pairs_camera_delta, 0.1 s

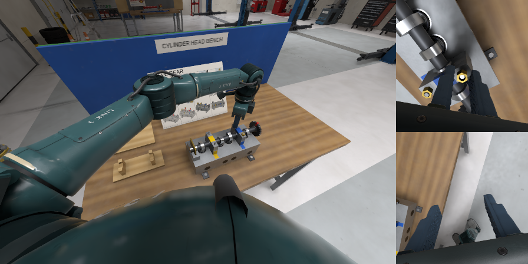R 472 -26 258, 20 44 88, 76 50 -42, 58. L 166 -38 573, 0 67 74, 38 -69 62, 21. Base. Head 10 49. Camera 566, 0 -66 -75

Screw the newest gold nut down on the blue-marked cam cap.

R: position x=+0 y=+0 z=+0 | L: rotation rx=+0.0 ry=-11.9 rz=-13.5
